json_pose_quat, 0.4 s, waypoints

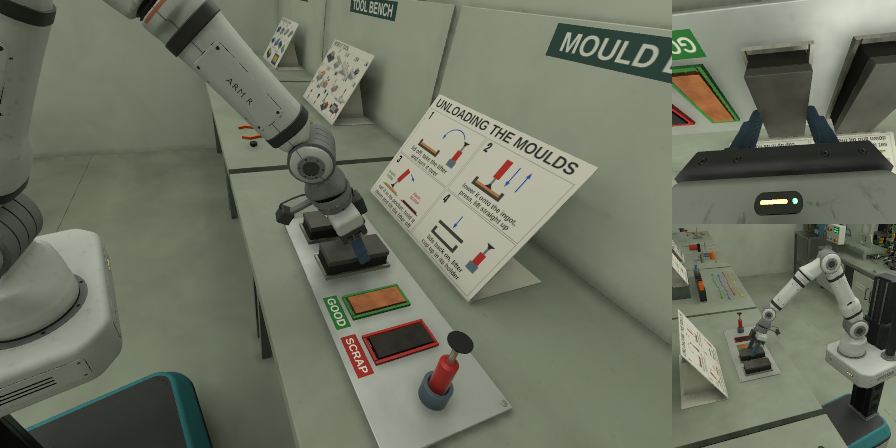R 593 -190 50, 44 -9 -89, 21 98 0, 59. Base. Camera 256 -567 452, 49 65 -58, 83 -54 9
{"arm": {"position": [0.593, -0.190, 0.050], "rotation": [0.229, 0.102, 0.968, -0.025], "gripper": 0.059}, "base": [0.000, 0.000, 0.000]}

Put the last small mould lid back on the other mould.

{"arm": {"position": [0.592, -0.190, 0.048], "gripper": 0.078}}
